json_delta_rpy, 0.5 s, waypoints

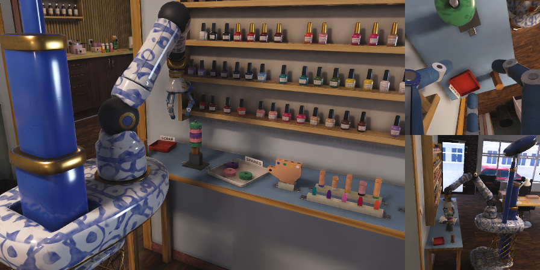R 512 141 206, 0 0 -100, -69 73 0, 65, tips 0 -40 147, 35 20 147, -35 20 146. Base. Camera -602 -709 563, 80 52 -31, 55 -84 0

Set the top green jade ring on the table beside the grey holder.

{"arm": {"position": {"x": -4.9, "y": -91.4, "z": -0.8}, "rotation": {"roll": -0.1, "pitch": 0.1, "yaw": -0.3}, "grip": 0.46, "thumb": {"thumb_x": 0.0, "thumb_y": 0.4, "thumb_z": -0.1}, "index": {"index_x": -0.3, "index_y": 0.1, "index_z": -0.1}, "middle": {"middle_x": 0.0, "middle_y": -0.2, "middle_z": 0.3}}, "base": {"forward": -0.1, "left": -0.1, "turn_left": 0.0}}
